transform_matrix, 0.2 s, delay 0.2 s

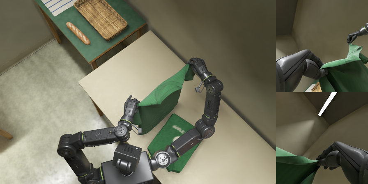R 494 -492 632, 79 23 -57, 55 16 82, 0, tips 12 36 106, 22 42 105, 3 42 107, -11 38 103, -23 40 92. L 341 -150 632, 54 -47 -70, -67 26 -70, 0, tips 15 -32 104, 17 -43 106, 5 -40 106, -11 -38 102, -23 -75 92. Base. Camera -200 -64 2030, 39 -7 -92, -26 -97 -4
right matrix: -0.280 0.550 0.787 0.494 0.960 0.164 0.227 -0.492 -0.004 0.819 -0.574 0.632; gripper: 0.000; thumb: 0.012 0.036 0.106; index: 0.022 0.042 0.105; middle: 0.003 0.042 0.107; ring: -0.011 0.038 0.103; little: -0.023 0.040 0.092
left matrix: -0.504 -0.671 0.544 0.341 -0.846 0.257 -0.467 -0.150 0.174 -0.696 -0.697 0.632; gripper: 0.000; thumb: 0.015 -0.032 0.104; index: 0.017 -0.043 0.106; middle: 0.005 -0.040 0.106; ring: -0.011 -0.038 0.102; little: -0.023 -0.075 0.092
base: 0.000 0.000 0.000

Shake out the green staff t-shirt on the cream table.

right matrix: -0.282 0.577 0.767 0.523 0.960 0.171 0.224 -0.479 -0.002 0.799 -0.602 0.593; thumb: 0.015 0.060 0.096; index: 0.016 0.029 0.100; middle: 0.004 0.033 0.102; ring: -0.010 0.039 0.103; little: -0.023 0.041 0.092
left matrix: -0.503 -0.694 0.515 0.368 -0.847 0.279 -0.452 -0.137 0.170 -0.664 -0.728 0.594; thumb: 0.015 -0.049 0.097; index: 0.016 -0.032 0.101; middle: 0.004 -0.033 0.102; little: -0.023 -0.074 0.092
